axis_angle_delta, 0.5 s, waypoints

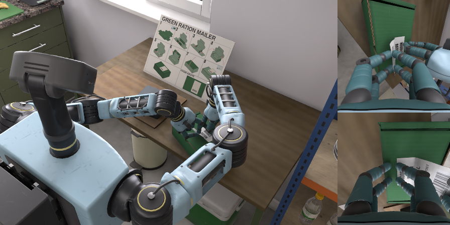R 598 -126 943, 0 0 -100, -91 42 0, 8, tips 18 -13 132, 19 12 131, -19 11 131, -19 -11 132. L 516 -85 987, 51 -23 -83, 76 -34 56, 0, tips 19 3 129, 19 -10 128, -19 -5 131, -19 7 130. Base. Camera -207 -466 1815, 61 42 -68, 57 -82 1

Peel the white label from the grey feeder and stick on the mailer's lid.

right position: 0.0 -0.1 -0.7; rotation: 0.41 0.91 0.05 0.4; gripper: 1.0; thumb: 0.0 0.1 0.0; index: 0.0 0.2 0.1; middle: 0.0 0.0 0.0; ring: 0.0 -0.5 0.1
left position: 1.2 -0.6 1.8; rotation: -0.87 0.36 -0.35 0.8; thumb: 0.0 -0.4 -0.2; index: 0.0 0.6 -0.2; middle: 0.0 1.5 -0.8; ring: 0.0 -1.3 -0.7
base: 0.0 0.0 0.0
